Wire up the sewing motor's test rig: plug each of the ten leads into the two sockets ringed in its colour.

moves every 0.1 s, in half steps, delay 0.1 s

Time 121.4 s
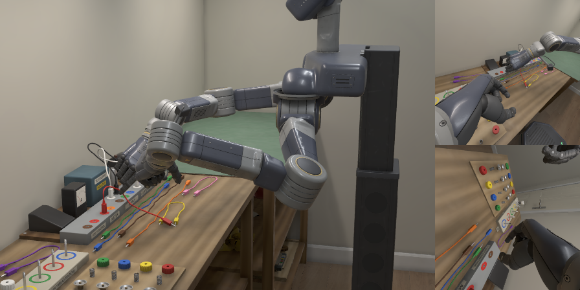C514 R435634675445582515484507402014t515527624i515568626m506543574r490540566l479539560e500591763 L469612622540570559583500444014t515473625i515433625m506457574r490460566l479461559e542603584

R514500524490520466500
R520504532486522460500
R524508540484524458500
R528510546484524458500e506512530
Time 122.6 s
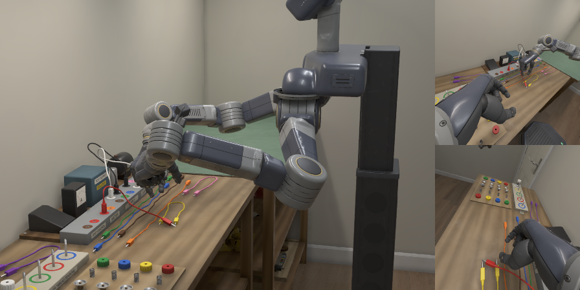C514 R454645700528594481442501419014t515527624i515568626m506543574r490540566l479539560e510609784 L469612622540570559583500444014t515473625i515433625m506457574r490460566l479461559e542603584

R518544528476518472500
R512546518480514480500
R506540510488508488500
R504534506
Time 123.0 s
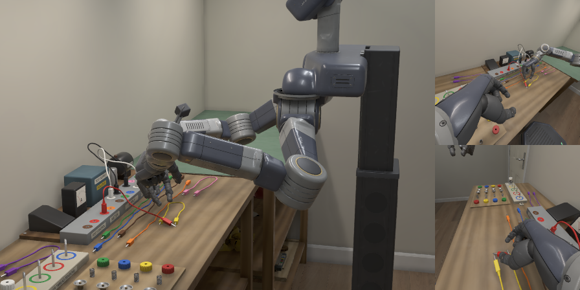C514 R458654705543581460431500427014t515527624i515568626m506543574r490540566l479539560e518621788 L469612622540570559583500444014t515473625i515433625m506457574r490460566l479461559e542603584

R504520502
R502508500500500500500
hold
hold
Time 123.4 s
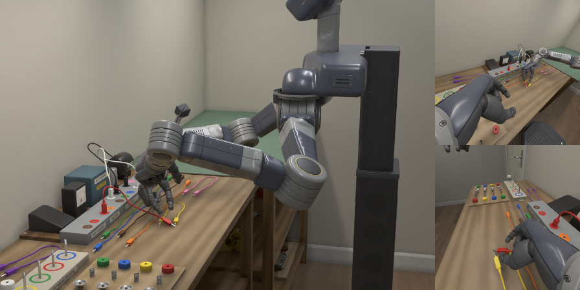C514 R458659706544579458431500428014t515527624i515568626m506543574r490540566l479539560e519623787 L469612622540570559583500444014t515473625i515433625m506457574r490460566l479461559e542603584

hold
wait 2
R504500500500498502500
R504506498502494504500t500499500i501498499
R504518490508486510500t500504499i501493498
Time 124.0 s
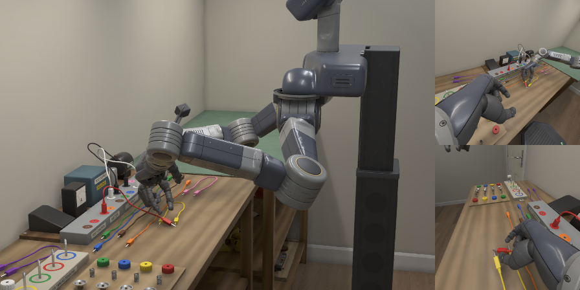C514 R459659706544580458431500427014t515527624i515568626m506543574r490540566l479539560e519623787 L469612622540570559583500444014t515473625i515433625m506457574r490460566l479461559e542603584

R504528486512482514500t500502501i500498500
R504530490510486510500t500504499i500496499
R504526496504492506500t501513496i502487496m500500498r500501498l500501498
R504516498t500503499i500497499m500501500r500501500l500501500
